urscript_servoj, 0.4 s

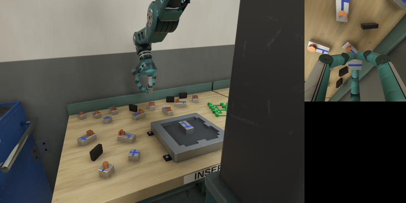R joints -5 50 34 -2 -112 -3, 593 40 118, 19 2 -98, 97 14 19, 24, tips 0 -12 150, 10 6 151, -33 19 152. Torso joints 842. Base. Camera -218 223 366, 90 -23 -36, -27 -96 -5
servoj([-0.0849, 0.8652, 0.5949, -0.0371, -1.9632, -0.0541])
rq_move(214)
set_thumb([0.000, -0.012, 0.150])
set_index([0.010, 0.006, 0.151])
set_middle([-0.033, 0.019, 0.152])
set_torso([0.842])
set_base([0.000, 0.000, 0.0000])

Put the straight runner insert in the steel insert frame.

servoj([0.0261, 0.8379, 0.6281, 0.3589, -1.9513, 0.5591])
rq_move(240)
set_thumb([-0.001, -0.009, 0.149])
set_index([0.002, 0.006, 0.146])
set_middle([-0.019, 0.007, 0.146])
set_base([0.000, 0.000, -0.0002])
